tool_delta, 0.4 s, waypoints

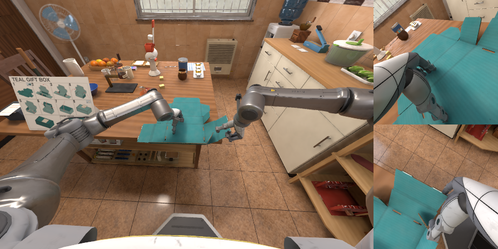R 172 494 390, -64 73 21, 75 66 0, 29, tips 15 20 122, 16 84 124, 7 47 80, -11 44 71. L -54 557 510, 5 100 1, -25 2 -97, 104, tips 9 8 133, 25 -113 135, 6 -116 135, -11 -113 131. Base. Head 2 47. Camera 574, 0 74 68, 100 0 0

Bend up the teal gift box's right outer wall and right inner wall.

R495429543486500497498i500496499m500500500r500500500 L499504510497501500487t500497501i500500500m501517502 B500500500
